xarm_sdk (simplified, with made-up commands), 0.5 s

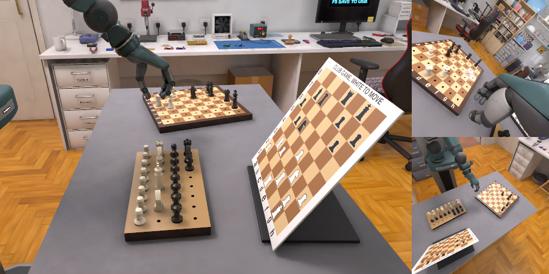R 528 175 972, 0 1 -100, 95 31 0, 23, tips 15 28 124, 24 66 125, 6 66 125. Camera 675 -660 1274, -1 89 -46, 100 1 0
arm.set_servo_cartesian([527.6, 175.4, 971.8, -179.9, -0.3, 108.3])
arm.set_gripper_position(207)
arm.move_thumb(15.3, 27.9, 124.0)
arm.move_index(24.0, 66.1, 125.5)
arm.move_middle(6.5, 66.3, 125.2)

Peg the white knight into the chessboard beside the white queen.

arm.set_servo_cartesian([547.1, 44.3, 971.7, -179.8, -0.1, 93.6])
arm.set_gripper_position(208)
arm.move_thumb(15.4, 27.7, 124.0)
arm.move_index(24.1, 66.4, 125.5)
arm.move_middle(6.4, 66.7, 125.1)
